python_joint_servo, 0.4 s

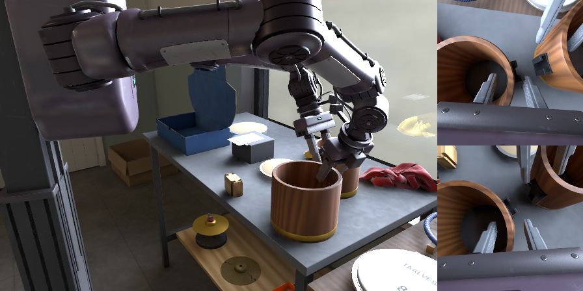R joints 99 24 -126 67 -43 41 -135, 592 -102 120, -9 45 -89, 98 19 -1, 44. L joints 75 17 -78 59 -65 -3 -124, 633 -3 121, 16 -42 -89, -94 -35 -1, 44. Torso joints 719. Base. Camera 160 -779 507, 20 91 -37, 97 -23 -3
right.servo_j([1.730, 0.421, -2.203, 1.177, -0.743, 0.714, -2.355])
right.gripper.move(0.044)
left.servo_j([1.306, 0.288, -1.358, 1.023, -1.137, -0.044, -2.156])
left.gripper.move(0.044)
torso.move(0.719)
base.move(0.000, 0.000, 0.000)

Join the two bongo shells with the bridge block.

right.servo_j([1.835, 0.472, -2.216, 1.228, -0.800, 0.765, -2.372])
right.gripper.move(0.062)
left.servo_j([1.363, 0.344, -1.336, 1.096, -1.228, -0.013, -2.151])
left.gripper.move(0.080)
